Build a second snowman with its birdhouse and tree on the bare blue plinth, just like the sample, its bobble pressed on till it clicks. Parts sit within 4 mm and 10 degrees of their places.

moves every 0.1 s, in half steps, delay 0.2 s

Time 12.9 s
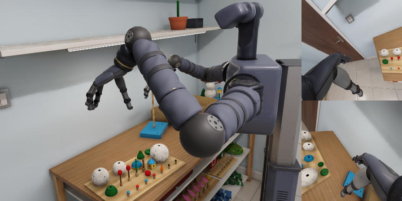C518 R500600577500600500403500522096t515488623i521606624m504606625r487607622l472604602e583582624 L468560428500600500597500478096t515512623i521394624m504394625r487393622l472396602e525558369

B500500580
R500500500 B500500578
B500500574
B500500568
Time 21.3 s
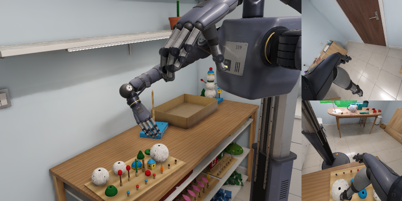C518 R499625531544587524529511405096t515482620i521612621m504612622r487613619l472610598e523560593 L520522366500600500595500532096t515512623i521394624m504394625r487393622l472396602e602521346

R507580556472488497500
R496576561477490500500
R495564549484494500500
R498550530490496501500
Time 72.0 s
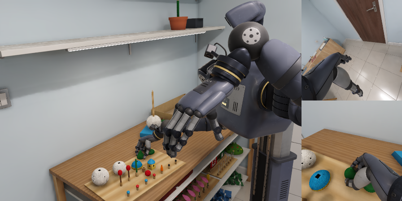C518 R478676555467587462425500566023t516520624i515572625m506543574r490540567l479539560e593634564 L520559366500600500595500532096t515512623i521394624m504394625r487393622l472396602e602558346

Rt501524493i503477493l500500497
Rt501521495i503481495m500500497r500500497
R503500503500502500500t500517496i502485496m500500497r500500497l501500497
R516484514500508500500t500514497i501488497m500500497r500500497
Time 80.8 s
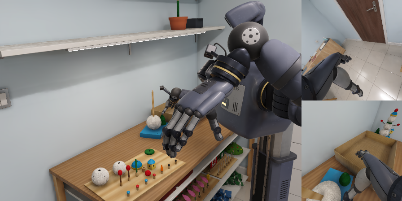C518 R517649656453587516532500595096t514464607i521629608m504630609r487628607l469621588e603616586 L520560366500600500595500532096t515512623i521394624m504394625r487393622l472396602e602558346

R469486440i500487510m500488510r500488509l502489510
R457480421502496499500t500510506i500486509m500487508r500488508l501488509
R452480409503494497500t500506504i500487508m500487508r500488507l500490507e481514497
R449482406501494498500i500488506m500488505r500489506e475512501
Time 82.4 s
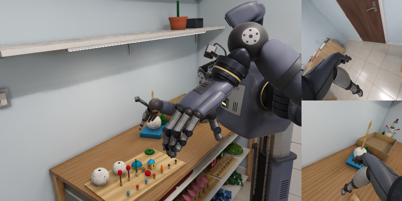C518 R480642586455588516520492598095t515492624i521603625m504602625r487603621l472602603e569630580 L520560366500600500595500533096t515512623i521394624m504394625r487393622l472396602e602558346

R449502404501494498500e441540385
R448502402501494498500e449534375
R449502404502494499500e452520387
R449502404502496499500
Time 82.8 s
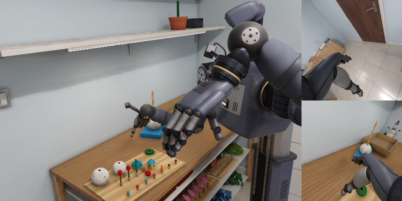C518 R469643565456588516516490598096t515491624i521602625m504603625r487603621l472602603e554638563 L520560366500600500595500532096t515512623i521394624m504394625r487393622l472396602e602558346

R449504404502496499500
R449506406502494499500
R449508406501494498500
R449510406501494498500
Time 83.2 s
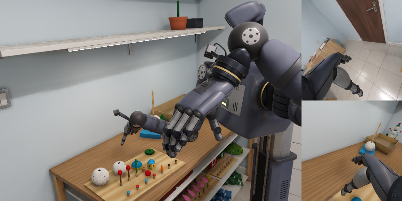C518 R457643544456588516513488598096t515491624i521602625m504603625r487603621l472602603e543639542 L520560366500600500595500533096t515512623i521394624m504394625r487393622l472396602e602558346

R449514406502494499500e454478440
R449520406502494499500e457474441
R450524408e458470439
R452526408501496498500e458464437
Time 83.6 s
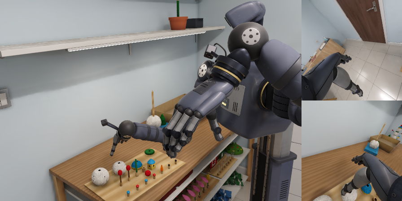C518 R446646524457589516509486599096t515491624i521602625m504603625r487603621l472602603e533635528 L520560366500600500595500533096t515512623i521394624m504394625r487393622l472396602e602558346

R453526411501494498500e452458453
R462528430e457460472
R474530457500496500500e467472486
R488520480e484486496
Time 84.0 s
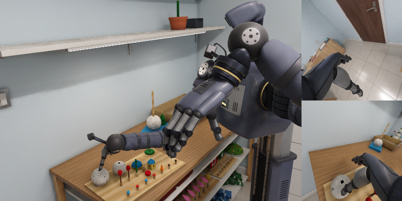C518 R436652504458589517506484599096t515491624i521602625m504603625r487603621l472602603e523627516 L520560366500600500595500533096t515512623i521394624m504394625r487393622l472396602e602558346

hold
hold
hold
hold
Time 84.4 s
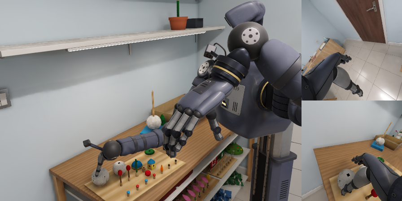C518 R434655500458589516504484599096t515491624i521602625m504603625r487603621l472602603e518623514 L520560366500600500595500532096t515512623i521394624m504394625r487393622l472396602e602558346

hold
hold
R497520503
R493540504
R492548502e494496500
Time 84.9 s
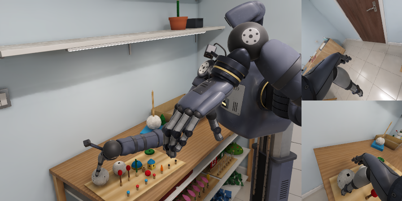C518 R433656501458589516504485599096t515491624i521603625m504603625r487603621l472602603e518623514 L520560366500600500595500532096t515512623i521394624m504394625r487393622l472396602e602558346

R492546502t500504500i500498500m500496500r500495500l500497502e487492506
R493542504t500505500i500497500m500495500e490492503
R495536504i500496500m500495500r500495500l500497502e495494495
R498522501i500496500m500495500r500494500l500498501e496498495
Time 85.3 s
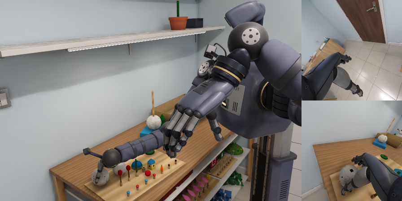C518 R432666501458589516505484599093t515493624i521600626m504600625r487600621l472600604e517622514 L520560366500600500595500533096t515512623i521394624m504394625r487393622l472396602e602558346

Rt500500501i500496500m500495500r500494500l500497502
Rt500495499i500496500m500495500r500494500l500495502
Ri500496500m500495500r500494500
Ri500496500m500495500r500494500
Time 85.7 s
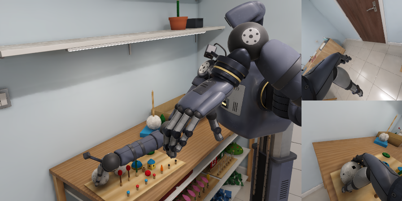C518 R431670501458589516504484599083t515496625i521595626m504594625r487593621l472596607e516622513 L520560366500600500595500533096t515512623i521394624m504394625r487393622l472396602e602558346

Ri500496500m500495500r500495500l501492502
Ri500496500m500495500r500495500l501491502
Ri500496500m500495500r500495500l500492501
Ri500496500m500495500r500495500l500496500
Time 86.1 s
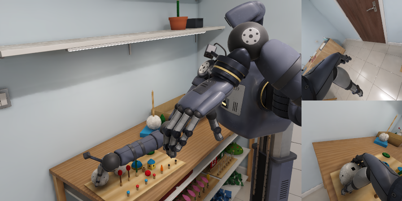C518 R431670501458589516504484599082t515492624i521590626m504588625r488586621l473588609e516622513 L520560366500600500595500533096t515512623i521394624m504394625r487393622l472396602e602558346

Ri500496500m500495500r500495500l500497500
Ri500496500m500500499r500495500l500496500
Ri500496500m500501500r500495500l500496500
Ri500496500r500495500l500496500
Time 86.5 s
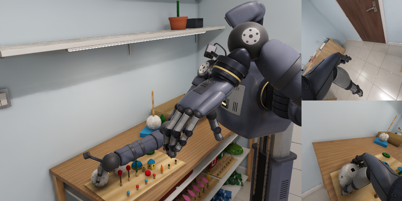C518 R431670501458589516504484599078t515491624i521585626m504583625r488579621l473582609e516622513 L520560366500600500595500532096t515512623i521394624m504394625r487393622l472396602e602558346

Ri500495500r500495500l500496500
Rt500509502i500497500m500498500r500503500l500502500
Rt500519503i500494499m500496499
Rt500526504i500491499m500494499r500503500
R501496504t501521503i500488499m500494499r500498500
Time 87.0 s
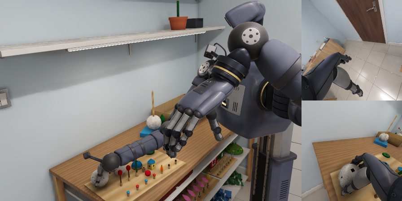C518 R431670501458589516504484599077t515491624i521581626m504584625r487576622l473577609e516622513 L520560366500600500595500532096t515512623i521394624m504394625r487393622l472396602e602558346

R507474517500494500500t501520502i500486499m500492499
R514452536500484500500m500491499
R522440558500476500500t500519502r500497500
R529438575500470500500
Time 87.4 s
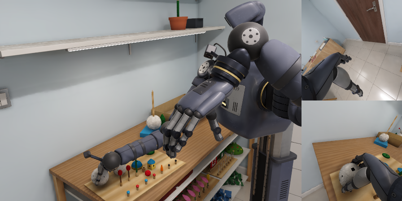C518 R432667503457589515503484599072t515496625i521583626m504584625r487578622l473580609e517623516 L520560366500600500595500533096t515512623i521394624m504394625r487393622l472396602e602558346

R531438583500466500500
R531438583500464500500e540516624
R532440585500464500500e539502626
R534442586500464500500
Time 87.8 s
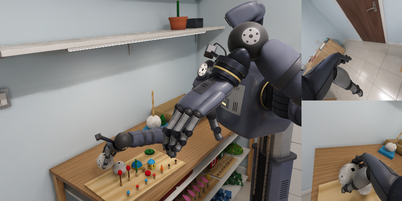C518 R437654517455589506482485597072t515496625i521582626m504583625r487577622l473580609e526632538 L520560366500600500595500532096t515512623i521394624m504394625r487393622l472396602e602558346

R533444588500464500500
R533446590500464500500
R534448592500464500500
R534452592500464500500e566442625
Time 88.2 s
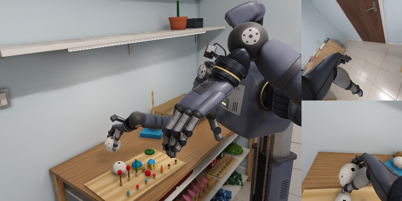C518 R444642535455589493456485589072t515496625i521582626m504583625r487577622l473580609e536631564 L520560366500600500595500532096t515512623i521394624m504394625r487393622l472396602e602558346

R534452592500464500500t499520502r501499500
R534452592500464500500
R535452590500464500500
R533454590500466500500
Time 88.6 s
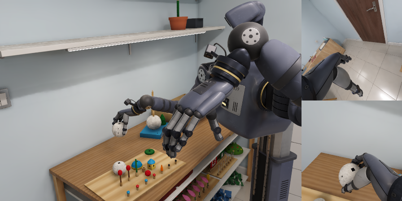C518 R452631554459589482434485574072t515496625i521582626m504583625r487577622l473580609e550619591 L520560366500600500595500532096t515512623i521394624m504394625r487393622l472396602e602558346

R534454592500466500500
R532452595500466500500
R532452595501466502500
R532452595501464502500
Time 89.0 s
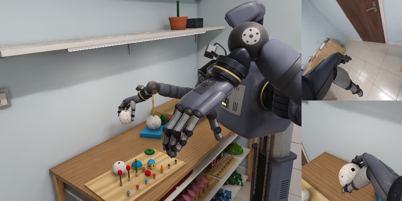C518 R459621573466589471417485553072t515496625i521582626m504583625r488578622l473580609e568606604 L520560366500600500595500532096t515512623i521394624m504394625r487393622l472396602e602558346

R534452592500464500500
R533452590500464500500
R533454590500464500500
R531456591500464500500
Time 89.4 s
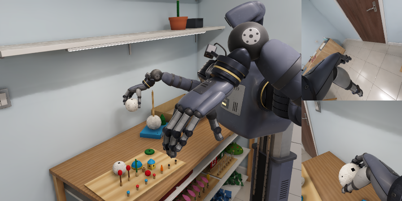C518 R467611593474589463406484530072t515496625i521582626m504583625r488578622l473580609e578599607 L520560366500600500595500532096t515512623i521394624m504394625r487393622l472396602e602558346

R532458593500462500500
R532462593500462500500
R534468594502464499500
R534472594502464499500
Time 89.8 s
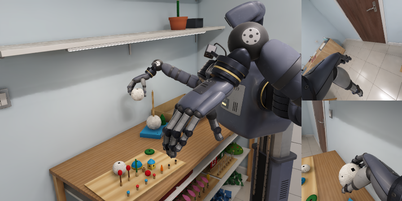C518 R474601613484589457401484504072t515496625i521582626m504583625r488578622l473580609e574595610 L520560366500600500595500532096t515512623i521394624m504394625r487393622l472396602e602558346

R530478587500466500500
R526482578502470499500
R526488565501474498500
R529494546501480498500
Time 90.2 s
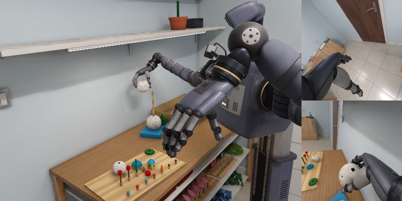C518 R482595633495589454404483478072t515496625i521582626m504583625r488578622l473580609e562584614 L520560366500600500595500532096t515512623i521394624m504394625r487393622l472396602e602558346

R528500527503488497500
R518502514503494497500t501519502i499487498m501493499r500498499
R507502504
hold
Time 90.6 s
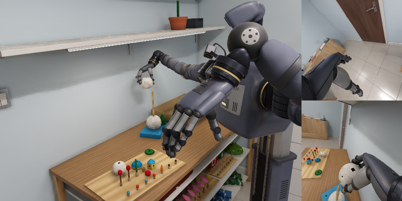C518 R488593643501589454408483464072t515496625i521582626m504583625r488578622l473580609e552573615 L520560366500600500595500532096t515512623i521394624m504394625r487393622l472396602e602558346

hold
hold
hold
hold
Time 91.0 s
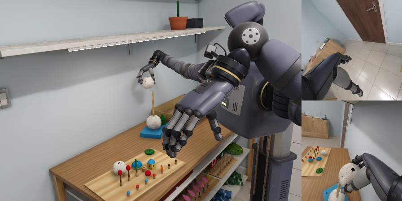C518 R489594644503589455408484463072t515495625i521582625m504583625r488577621l473580609e552572615 L520560366500600500595500533096t515512623i521394624m504394625r487393622l472396602e602558346

R521500486500496500500
R540502472500494500500
R539508475500494500500e549536499
R524512483
R511518493
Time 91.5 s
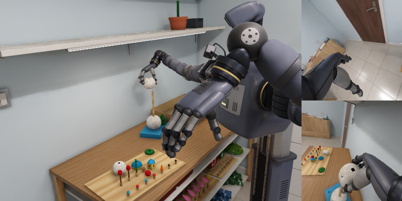C518 R493594641504589455409484461072t515495625i521582625m504583625r488577621l473580609e557577615 L520560366500600500595500532096t515512623i521394624m504394625r487393622l472396602e602558346

R501522498
R498522501
R500520500
R502512499
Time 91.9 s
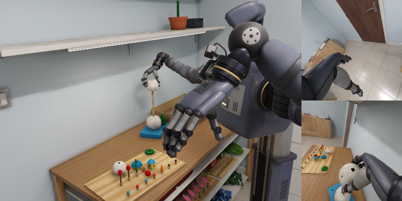C518 R496597639505589455410484459072t515495625i521582625m504583625r488577621l473580609e561581615 L520560366500600500595500532096t515512623i521394624m504394625r487393622l472396602e602558346

hold
hold
hold
R500528500
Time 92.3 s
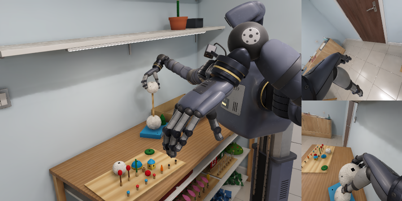C518 R496600639505589455410484459072t515495625i521582625m504583625r488577621l473580609e562582614 L520560366500600500595500532096t515512623i521394624m504394625r487393622l472396602e602558346

R500558500
R501574502
R501578502
R502580499500500500500
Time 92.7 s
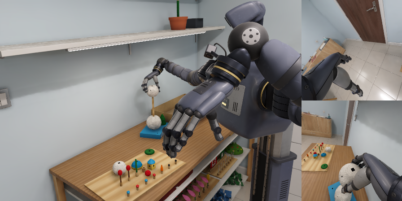C518 R496608639505589455410484459072t515495625i521582625m504583625r488577621l473580609e562584614 L520560366500600500595500532096t515512623i521394624m504394625r487393622l472396602e602558346

R502580499
R500582500e496518493
R500580500
R500570500
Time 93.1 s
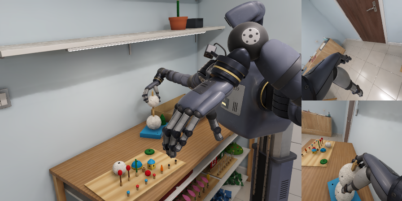C518 R496626639505589455410484459072t515495625i521582625m504583625r488577621l473580609e562590612 L520560366500600500595500533096t515512623i521394624m504394625r487393622l472396602e602558346

R500558500
R500540500t499518502
R500524500t499514502i500491499m500495499r500499500
R500510500t500505501i500497500m500498500
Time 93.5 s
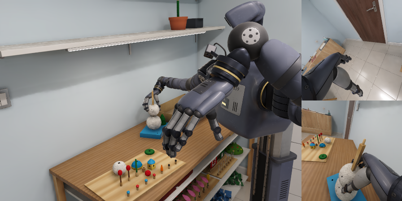C518 R496640639505589455410484459072t515495625i521582625m504583625r488577621l473580609e559593610 L520560366500600500595500532096t515512623i521394624m504394625r487393622l472396602e602558346

R502504499t500499500i500501500m500501500r500501500l500501500
Rt501498500i500502500m500502500r500502500l500503500
Rt500498500i500503500m500503500r500504500l500504500
Rt500498499i500504500m500504500r500505500l500505500
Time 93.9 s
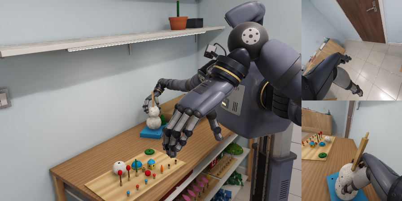C518 R496642639505589455410484459076t515493624i521583625m504584626r488578621l472581609e558594610 L520560366500600500595500532096t515512623i521394624m504394625r487393622l472396602e602558346

R500500500t500495498i500513500m500513500r500514500l500512498
Ri500513500m500512500r500518500l500514496
Rt500499500r500513500l500510496
Rt500503501r500506500
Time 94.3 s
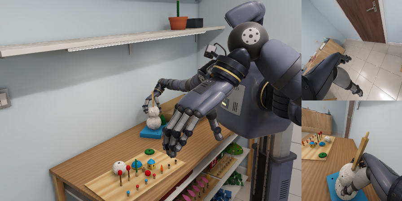C518 R496642639505589455410485459090t515489623i521594626m504594626r488589622l472592608e558594610 L520560366500600500595500532096t515512623i521394624m504394625r487393622l472396602e602558346

R501496502t500505502r500502500
R500478506t500506501
R499458513
R498448515
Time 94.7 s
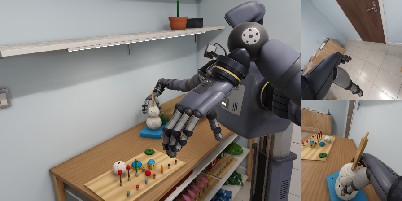C518 R496642639505589455410484459093t515491624i521599625m504598626r487599622l473597606e558594610 L520560366500600500595500533096t515512623i521394624m504394625r487393622l472396602e602558346

R498446515
R500452515
R499462513
R500480506
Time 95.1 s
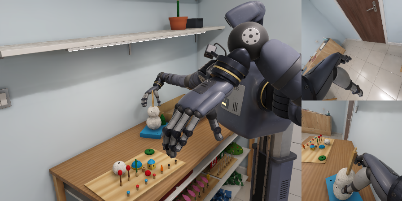C518 R496631642505589455410484459089t515495624i521599625m504598626r487599622l473597606e557589612 L520560366500600500595500532096t515512623i521394624m504394625r487393622l472396602e602558346

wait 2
R500500500
hold
Ri499501500m500494499r500499500
Rt500497500i497504500m500472492r500482498l500495502
Rt500495499i495505499m501452472r501452482l503468501
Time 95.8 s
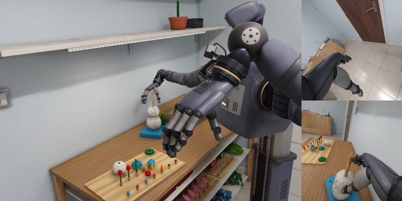C518 R496627644505589455410484459089t515495624i521599625m504598626r487599622l473597606e556586613 L520560366500600500595500532096t515512623i521394624m504394625r487393622l472396602e602558346

Rt500495499i495505499m502457456r502446458l506445481
Rt500496499m503478462r502467452l505453456
Rm501494483r501489470l502479458
Rm500498493r501499490l500500476
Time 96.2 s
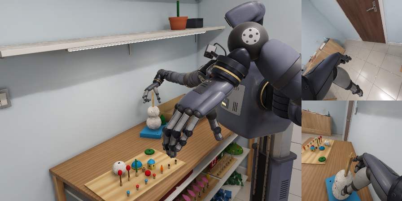C518 R496627644505589455410484459072t515490624i516605624m505549596r489550601l477559605e556586613 L520560366500600500595500532096t515512623i521394624m504394625r487393622l472396602e602558346

Rm500500496r501500498l500502492
R499494498t500504501i500496501m500500497r500501495l501501496
R496466493501502496500t500512501i500488501
R492436486503506489500t500512501i500488501
